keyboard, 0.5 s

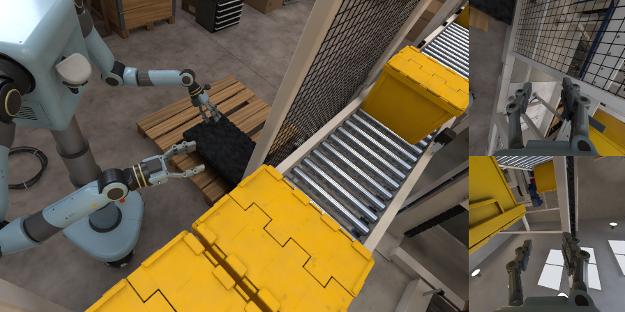R 17 649 458, 90 -11 43, -44 -17 88, 56. L 84 999 938, 60 72 -34, 67 -69 -28, 56. Camera 2077, 15 80 58, 98 -19 0

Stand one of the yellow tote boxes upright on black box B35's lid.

R> d29 f8 s11 i30 e9 j10
